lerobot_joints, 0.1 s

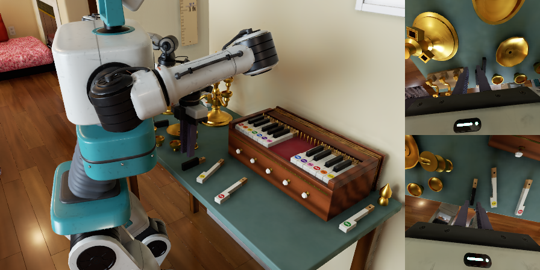R joints 102 -5 -111 109 -80 66 87, 253 60 68, -8 -3 -100, 37 -93 0, 22. L joints 99 99 -112 128 -96 90 -138, 237 425 70, -19 3 -98, 20 -98 -7, 24. Torso joints 327. Base. Camera 27 -876 658, 25 84 -48, 96 -29 -2
{"right_j1.pos": 101.6, "right_j2.pos": -5.0, "right_j3.pos": -110.6, "right_j4.pos": 108.9, "right_j5.pos": -80.0, "right_j6.pos": 66.2, "right_j7.pos": 86.7, "right_grip.pos": 18, "left_j1.pos": 98.7, "left_j2.pos": 98.9, "left_j3.pos": -112.4, "left_j4.pos": 128.5, "left_j5.pos": -96.0, "left_j6.pos": 90.3, "left_j7.pos": -137.6, "left_grip.pos": 19, "t1.pos": 326.9, "forward.pos": 0.0, "left.pos": 0.0, "turn_left.pos": 0.0}

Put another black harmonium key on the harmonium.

{"right_j1.pos": 101.5, "right_j2.pos": -5.0, "right_j3.pos": -110.8, "right_j4.pos": 108.9, "right_j5.pos": -80.2, "right_j6.pos": 66.1, "right_j7.pos": 86.8, "right_grip.pos": 18, "left_j1.pos": 98.7, "left_j2.pos": 98.9, "left_j3.pos": -112.4, "left_j4.pos": 128.5, "left_j5.pos": -96.0, "left_j6.pos": 90.3, "left_j7.pos": -137.6, "left_grip.pos": 19, "t1.pos": 326.9, "forward.pos": 0.0, "left.pos": 0.0, "turn_left.pos": 0.0}
